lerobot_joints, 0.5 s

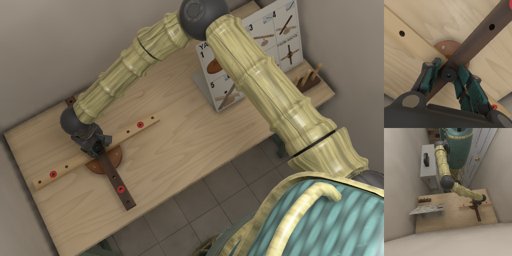R joints 98 7 52 90 -80 -54 -121, 708 119 923, 0 0 -100, -32 95 0, 43. Torso joints 833. Base. Camera 164 101 2116, 31 -22 -93, -62 -78 -2
{"j1.pos": 98.2, "j2.pos": 6.7, "j3.pos": 52.3, "j4.pos": 90.3, "j5.pos": -80.3, "j6.pos": -53.8, "j7.pos": -120.7, "grip.pos": 38, "t1.pos": 833.4, "forward.pos": 0.0, "left.pos": 0.0, "turn_left.pos": 0.0}

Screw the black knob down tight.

{"j1.pos": 98.0, "j2.pos": 6.8, "j3.pos": 52.5, "j4.pos": 90.2, "j5.pos": -80.5, "j6.pos": -53.9, "j7.pos": -124.4, "grip.pos": 0, "t1.pos": 833.9, "forward.pos": 0.0, "left.pos": 0.0, "turn_left.pos": 0.0}
